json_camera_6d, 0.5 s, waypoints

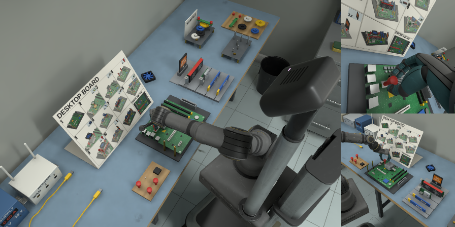R -67 46 1324, 0 61 79, -22 -77 60, 25, tips 12 20 104, 20 57 105, 5 58 105. Base. Camera 1157, 0 -61 -79
{"arm": {"position": [-0.067, 0.046, 1.324], "rotation": [-0.976, 0.174, -0.130, -0.217, -0.771, 0.598], "gripper": 0.025, "thumb": [0.012, 0.020, 0.104], "index": [0.020, 0.057, 0.105], "middle": [0.005, 0.058, 0.105]}, "base": [0.000, 0.000, 0.000]}

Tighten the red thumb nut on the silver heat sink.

{"arm": {"position": [-0.067, 0.050, 1.325], "rotation": [-0.423, 0.721, -0.549, -0.906, -0.334, 0.259], "gripper": 0.025, "thumb": [0.013, 0.020, 0.104], "index": [0.020, 0.058, 0.105], "middle": [0.005, 0.058, 0.105]}, "base": [0.000, 0.000, 0.000]}
